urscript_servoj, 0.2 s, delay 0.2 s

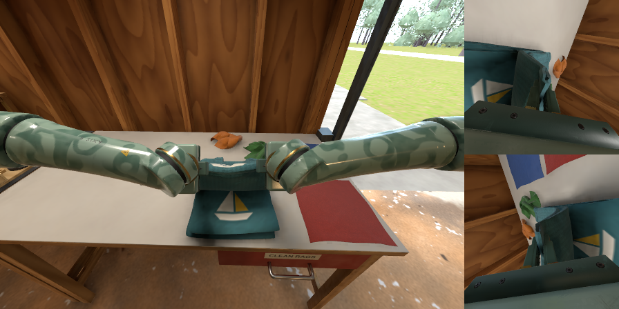R joints 116 32 -107 123 72 -95 39, 558 -104 1009, 78 1 -63, -63 1 -78, 8. L joints 118 31 -110 124 72 -92 41, 554 101 1004, 77 -2 -64, 64 1 77, 8. Torso joints 266. Base. Head 0 36. Camera 184 0 1317, 81 0 -58, 0 -100 0
servoj([2.0214, 0.5614, -1.8710, 2.1447, 1.2644, -1.6500, 0.6784]) # right
rq_move(235) # right
servoj([2.0648, 0.5426, -1.9283, 2.1556, 1.2578, -1.6074, 0.7078]) # left
rq_move(236) # left
set_torso([0.266])
set_base([0.000, 0.000, 0.0000])
set_head([-0.0007, 0.6197])

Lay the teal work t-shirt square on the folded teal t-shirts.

servoj([1.9751, 0.5551, -1.9093, 2.2153, 1.2283, -1.7031, 0.7810]) # right
rq_move(241) # right
servoj([2.0180, 0.5325, -1.9661, 2.2269, 1.2209, -1.6641, 0.8169]) # left
rq_move(245) # left
set_base([0.000, 0.000, 0.0001])
